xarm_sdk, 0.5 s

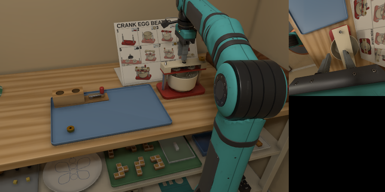R 590 -74 201, 0 0 -100, 100 0 0, 38. Camera -332 316 662, 80 -20 -57, -22 -97 3
arm.set_servo_cartesian([590.1, -73.7, 201.0, -180.0, 0.3, 89.7])
arm.set_gripper_position(296)

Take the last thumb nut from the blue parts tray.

arm.set_servo_cartesian([536.7, 75.3, 170.3, -179.9, -0.2, 121.1])
arm.set_gripper_position(336)
